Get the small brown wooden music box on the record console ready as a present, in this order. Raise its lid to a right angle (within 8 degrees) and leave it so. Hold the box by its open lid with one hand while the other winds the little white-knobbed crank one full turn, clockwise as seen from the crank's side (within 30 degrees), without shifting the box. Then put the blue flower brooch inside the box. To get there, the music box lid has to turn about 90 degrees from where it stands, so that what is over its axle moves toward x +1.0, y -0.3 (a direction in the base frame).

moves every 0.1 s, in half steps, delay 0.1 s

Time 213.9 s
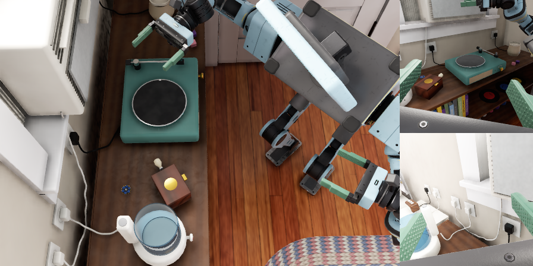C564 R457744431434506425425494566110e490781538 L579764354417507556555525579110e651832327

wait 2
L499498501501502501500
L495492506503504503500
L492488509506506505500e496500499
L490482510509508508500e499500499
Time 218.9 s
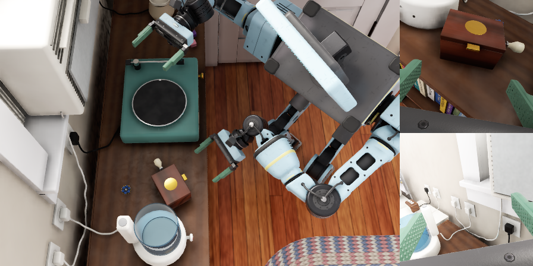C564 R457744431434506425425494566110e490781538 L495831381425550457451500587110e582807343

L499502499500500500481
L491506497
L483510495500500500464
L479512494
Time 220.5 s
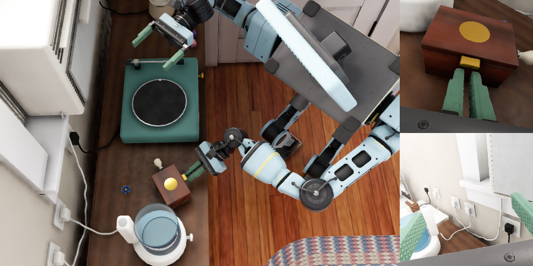C564 R457744431434506425425494566110e490781538 L479842374425550456450500586009e579810348

L491476495
L491460495497500503500
L486450492496500507500
L477452487493500513500
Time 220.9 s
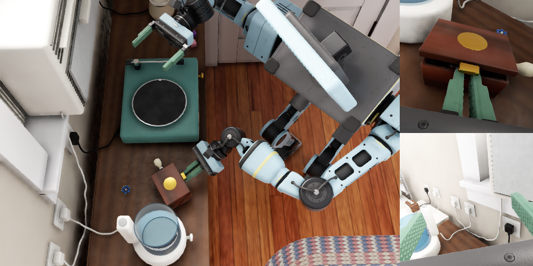C564 R457744431434506425425494566110e490781538 L477836373424548456450500586009e578808349

L470454483491500516500
L464460480488500519500
L460462479487502523517
L460468479488502522500
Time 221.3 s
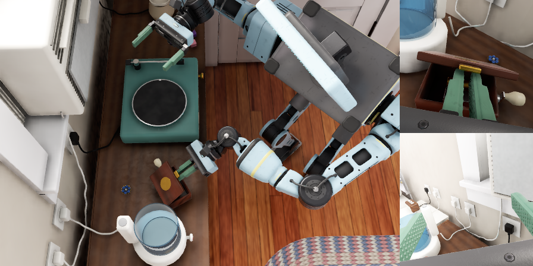C564 R457744431434506425425494566110e490781538 L470826369419535453450500586009e576805349

L461474477489500520525
L461480477491500516500e488492516
L461486477493500513500
L464490480
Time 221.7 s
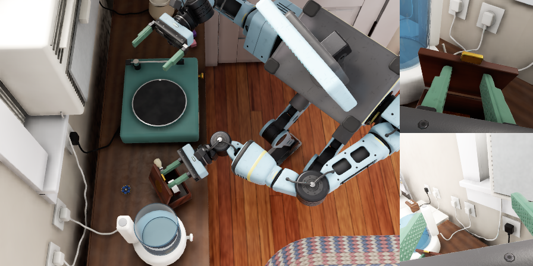C564 R457744431434506425425494566110e490781538 L461821364415520451450500587038e574804352

L473496485499500504500
L487488493
L500476500
L503464500
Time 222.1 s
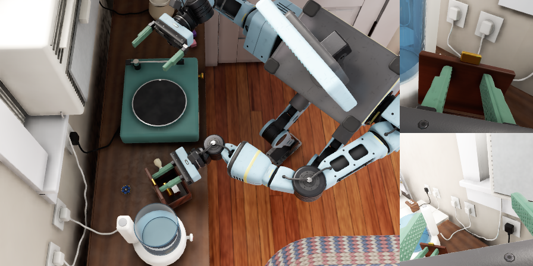C564 R457745431434506425425494566110e490781538 L457819361415517451450500587038e572803355

L500462500
L496470496
L491480495
L488490492
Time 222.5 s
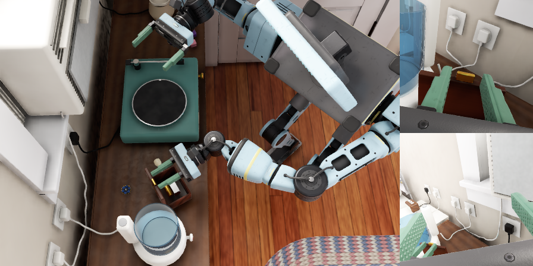C564 R457744431434506425425494566110e490781538 L456812361415517451450500587038e572799354

L486500492
L489504495
L493506496
hold
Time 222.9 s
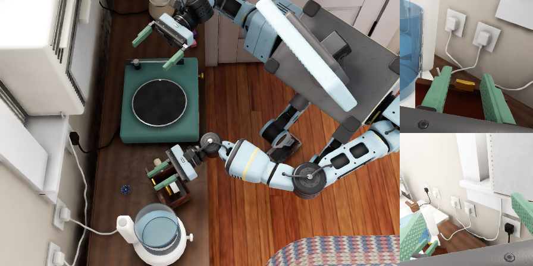C564 R457745431434506425425494566110e490781538 L454811360415517451450500587038e571798356

hold
hold
hold
R497496500497500500500
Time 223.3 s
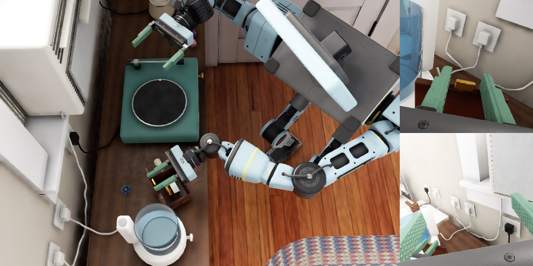C564 R457744431434506425425494566110e490781538 L453812359415517451450500587038e571799356

R494490497493500502500
R491484497489498503500
R489476498483498503500
R486470495479496505500
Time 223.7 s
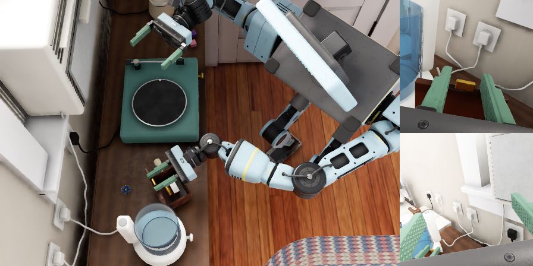C564 R456742431434501425425497566110e490781538 L454812359415517451450500587038e571799356

R486466492475494507500
R486464492472494509500
R488460492471490511500e493520493 L499500501e499500501
R493460490472486512500e491524489 Le499496501
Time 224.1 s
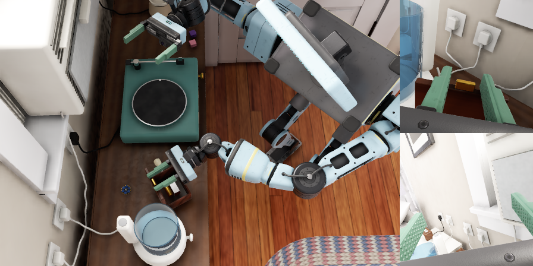C564 R452734429438483423422505562110e490783538 L453812359415517451450500587038e571799356

R497458489471482514500e491522492
R504468484474478516500e493518490
R512478478478476518500e490522488
R517488473484472518500e488518483
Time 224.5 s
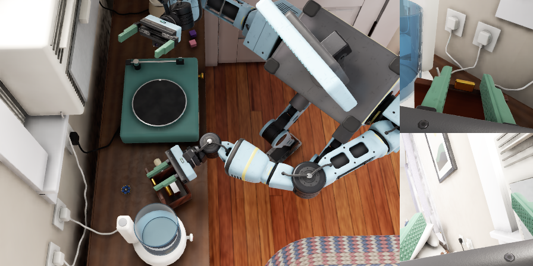C564 R453726427453461421413507549110e488787536 L453812360415517451450500587038e571798356

R526500467489468517500e488518483
R531516461498466517500e488516483
R537532455506464517500
R541550451515462516500
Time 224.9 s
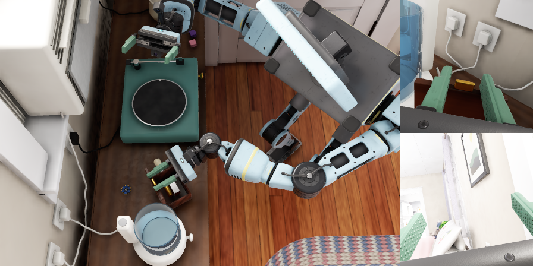C564 R458728419478452415404497526110e486790533 L453812360415517451450500587038e571798356

R541568448523462513500e487512479
R539584446532464513500
R538606445541466511500
R532614454546470510500e486502476
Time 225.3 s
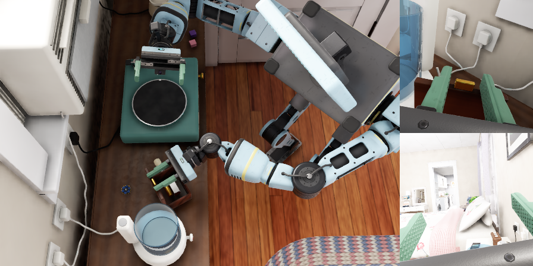C564 R467744407507469405401485497110e482793528 L453812360415517451450500587038e571798356

R524622462548476507500e488508478
R515630470553480505500
R505630480555486505500
R495626490557492504500
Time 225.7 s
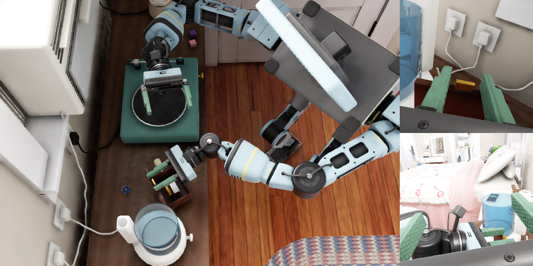C564 R472770399525506403404486475110e480794523 L453812360415517451450500587038e571798356

R490620499555496502500
R485610508553500505500e491490483
R479598516550504505500e492488485
R478582521543506504500e494492486
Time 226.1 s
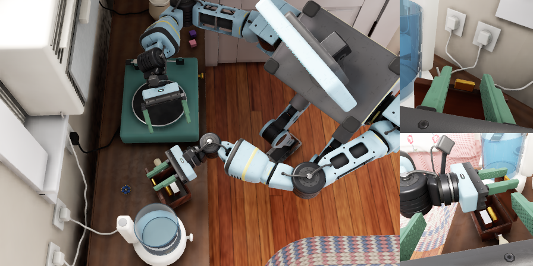C564 R469796399526544414405494469110e477793518 L453812360415517451450500587038e571798356

R478572521537506504500e494494486
R479558519533506503500e494494486
R482544516527506503500e495494490
R485530513519506504500
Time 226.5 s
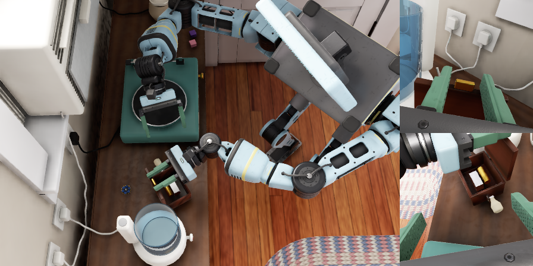C564 R464810403521566427404500472110e476792516 L453812360415517451450500587038e571798356

R492518509511504502500
R496508504
hold
R500500500
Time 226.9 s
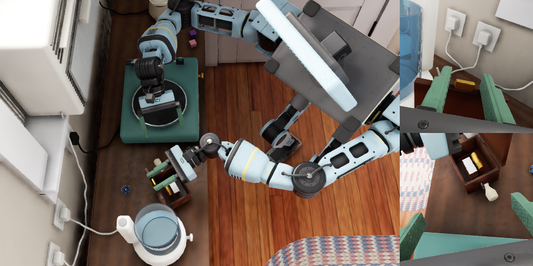C564 R463813405518571432403500475110e476791515 L453812360415517451450500587038e571798356

hold
R501500499500500500489
R501508496 L501502499
R501520490503500500473 L503506500499500499462
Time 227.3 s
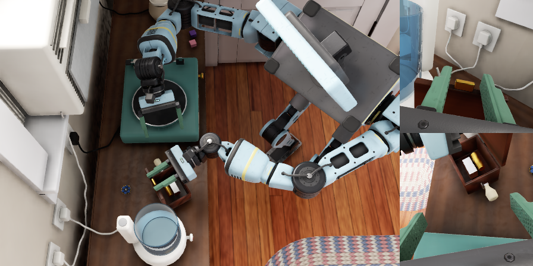C564 R463813405518571432403500475101e476791515 L453812360415517451450500587038e571798356

R501534484504500501500 L503506500
R502542480506500503476 L500504500500500500500
R502548477509498503500
R502550477509498503476
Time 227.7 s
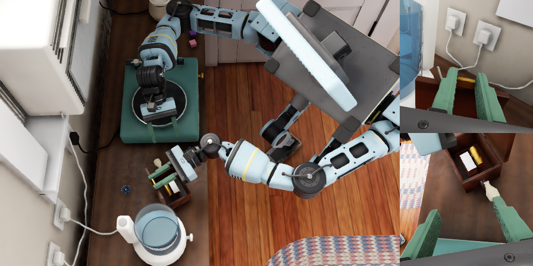C564 R463821401517573434403500474061e475793512 L454812360415517451450500587023e571798356

R502550477507500501500
R501548479506500503483
R501544479506500503500 L500504500
R502538480506500503500
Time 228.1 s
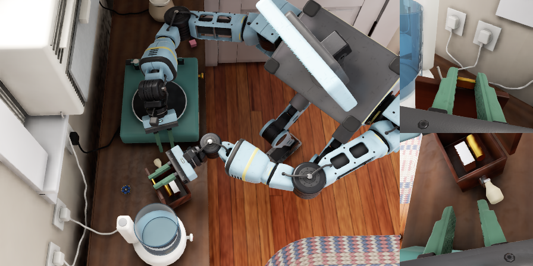C564 R463832396517577439404500474030e473796506 L454812360415517451450500587023e571798356

R502528483504500501500
R504522484
R501514490 L500506500
hold
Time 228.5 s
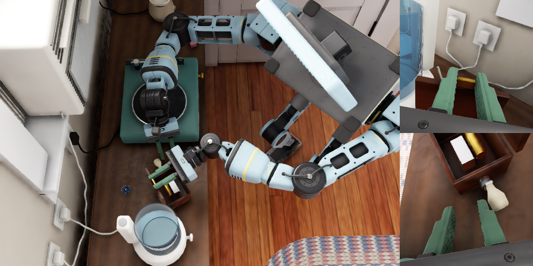C564 R464838393516579441404500474030e473799501 L454812360415517451450500587023e571798356

hold
L499508499
L499510499
hold
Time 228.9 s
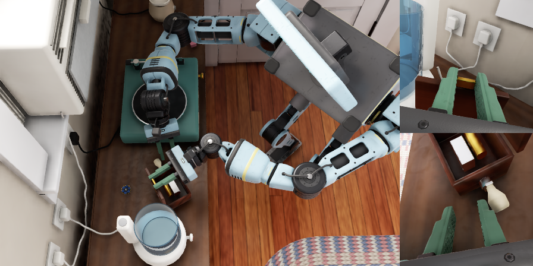C564 R464838393516579440404500474030e473799501 L454812360415517451450500587023e571799356

hold
R491498495
R481496491e497494489
R478494488e495492485
